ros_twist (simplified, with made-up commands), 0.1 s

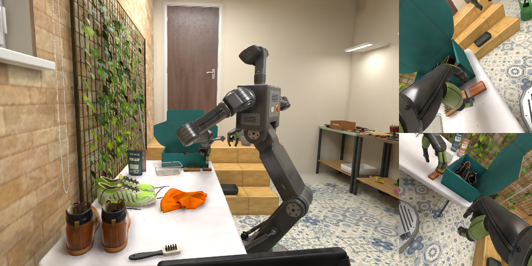R 301 -295 136, -5 8 -100, 82 58 0, 14, tips 15 26 124, 15 68 125, 6 43 74, -10 40 66, -22 39 60. L 344 16 74, 5 -6 -100, -57 82 -8, 44, tips 15 -17 124, 24 -76 125, 6 -76 125, -10 -40 66, -22 -39 59. Base. Camera -436 1381 467, 52 -84 -13, -85 -53 2

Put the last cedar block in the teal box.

right_twist: {linear: {x: 0.000, y: 0.000, z: 0.000}, angular: {x: 0.00, y: 0.00, z: 0.00}}
right_gripper: {position: 0.014}
right_thumb: {thumb_x: 0.000, thumb_y: 0.000, thumb_z: 0.000}
right_index: {index_x: 0.000, index_y: 0.000, index_z: 0.000}
right_middle: {middle_x: 0.000, middle_y: 0.000, middle_z: 0.000}
right_ring: {ring_x: 0.000, ring_y: 0.000, ring_z: 0.000}
right_little: {little_x: 0.000, little_y: 0.000, little_z: 0.000}
left_twist: {linear: {x: 0.018, y: -0.047, z: -0.120}, angular: {x: 0.07, y: 0.08, z: 0.00}}
left_gripper: {position: 0.044}
left_thumb: {thumb_x: 0.000, thumb_y: 0.000, thumb_z: 0.000}
left_index: {index_x: 0.000, index_y: 0.000, index_z: 0.000}
left_middle: {middle_x: 0.000, middle_y: 0.000, middle_z: 0.000}
left_ring: {ring_x: 0.000, ring_y: 0.000, ring_z: 0.000}
left_little: {little_x: 0.000, little_y: 0.000, little_z: 0.000}
cmd_vel: {linear: {x: 0.000, y: 0.000}, angular: {z: 0.00}}
